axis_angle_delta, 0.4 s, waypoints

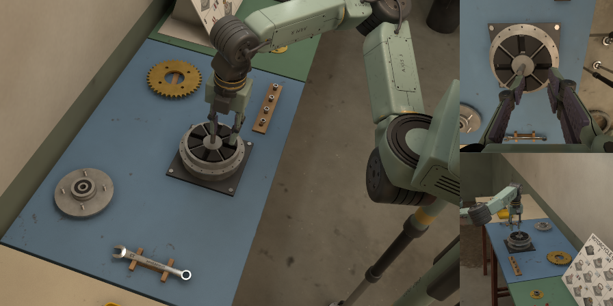R 598 10 136, 0 0 -100, -99 -14 0, 36. Base. Camera 337 621 903, 23 -57 -79, -89 -46 8

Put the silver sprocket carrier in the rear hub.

position: 10.2 10.5 -0.7; rotation: -0.04 0.01 -1.00 7.7; gripper: 7.0
base: 0.0 0.0 0.0
